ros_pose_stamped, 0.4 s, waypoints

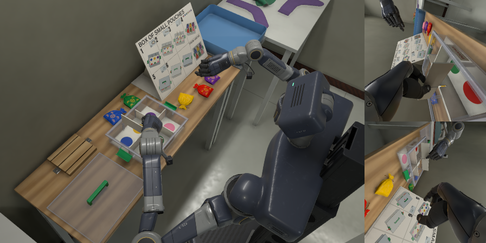R 499 -259 193, 82 -7 -57, 8 100 0, 25, tips 15 19 124, 15 74 125, 6 44 74, -10 40 66, -22 39 60. L 537 93 105, 66 -7 -75, -3 99 -12, 0, tips 16 -41 124, 17 -54 125, 6 -45 63, -10 -43 56, -22 -42 51. Base. Camera 97 636 1086, 28 -54 -79, -83 -55 9
right_pose: {position: {x: 0.4993, y: -0.2587, z: 0.1932}, orientation: {x: 0.037, y: 0.886, z: -0.019, w: 0.462}}
right_gripper: {position: 0.0246}
right_thumb: {thumb_x: 0.0153, thumb_y: 0.0192, thumb_z: 0.1243}
right_index: {index_x: 0.0153, index_y: 0.0740, index_z: 0.1255}
right_middle: {middle_x: 0.0060, middle_y: 0.0435, middle_z: 0.0744}
right_ring: {ring_x: -0.0101, ring_y: 0.0402, ring_z: 0.0662}
right_little: {little_x: -0.0217, little_y: 0.0388, little_z: 0.0595}
left_pose: {position: {x: 0.5372, y: 0.0926, z: 0.1049}, orientation: {x: -0.034, y: 0.935, z: -0.051, w: 0.350}}
left_gripper: {position: 0.0000}
left_thumb: {thumb_x: 0.0158, thumb_y: -0.0406, thumb_z: 0.1241}
left_index: {index_x: 0.0167, index_y: -0.0539, index_z: 0.1254}
left_middle: {middle_x: 0.0062, middle_y: -0.0448, middle_z: 0.0628}
left_ring: {ring_x: -0.0100, ring_y: -0.0430, ring_z: 0.0560}
left_little: {little_x: -0.0219, little_y: -0.0422, little_z: 0.0510}
base: {forward: 0.0000, left: 0.0000, turn_left: 0.000}

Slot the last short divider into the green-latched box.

right_gripper: {position: 0.0243}
right_thumb: {thumb_x: 0.0152, thumb_y: 0.0188, thumb_z: 0.1244}
right_index: {index_x: 0.0152, index_y: 0.0742, index_z: 0.1255}
right_middle: {middle_x: 0.0060, middle_y: 0.0433, middle_z: 0.0746}
right_little: {little_x: -0.0214, little_y: 0.0389, little_z: 0.0595}
left_pose: {position: {x: 0.5366, y: 0.0932, z: 0.0998}, orientation: {x: -0.035, y: 0.933, z: -0.052, w: 0.353}}
left_gripper: {position: 0.0002}
left_thumb: {thumb_x: 0.0173, thumb_y: -0.0496, thumb_z: 0.1211}
left_index: {index_x: 0.0184, index_y: -0.0454, index_z: 0.1222}
left_middle: {middle_x: 0.0062, middle_y: -0.0449, middle_z: 0.0634}
left_ring: {ring_x: -0.0101, ring_y: -0.0432, ring_z: 0.0558}
left_little: {little_x: -0.0213, little_y: -0.0417, little_z: 0.0511}
